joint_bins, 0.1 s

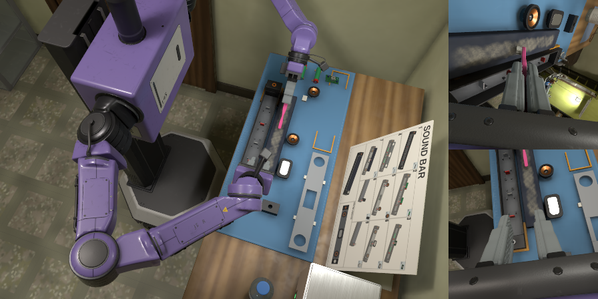R joints 106 71 66 121 114 56 -74, 426 -130 195, 0 72 -69, 100 0 0, 30. L joints 75 72 83 111 116 54 -2, 442 165 100, 1 -77 -63, 0 -63 77, 7. Torso joints 701. Base. Camera 486 -544 1160, -16 40 -90, 95 32 -2

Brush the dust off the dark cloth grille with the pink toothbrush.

128 128 128 128 128 128 128 82 129 135 127 121 131 140 112 0 128 128 128 128
